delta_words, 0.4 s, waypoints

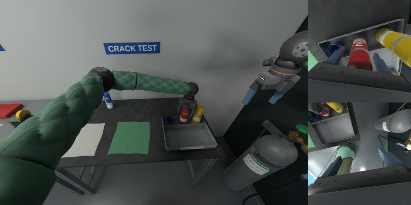R 444 293 360, 0 100 0, 100 0 6, 110. L 225 578 570, 0 100 0, 91 0 -42, 85. Base. Camera 694, 0 64 77, 100 0 0

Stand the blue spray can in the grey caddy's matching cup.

R right 0 tipaway 0 L up 5 tipaway 0
